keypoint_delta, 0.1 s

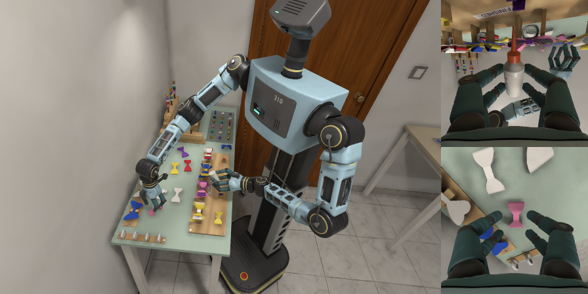R -236 910 655, 0 100 1, 80 0 -60, 38, tips 18 -27 131, 19 27 131, -19 27 131, -19 -28 131. L 38 834 747, -86 31 41, -43 0 -90, 27, tips 19 21 131, 19 -23 131, -19 -22 131, -19 21 131. Base. Camera 963, 4 65 76, 100 -7 0

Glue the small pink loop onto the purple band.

R501510498496500504503500498t500500500i500500500m500500500r500500500 L500507501507501512494501486t500495499i500508498m500507499r500494499 B500500500
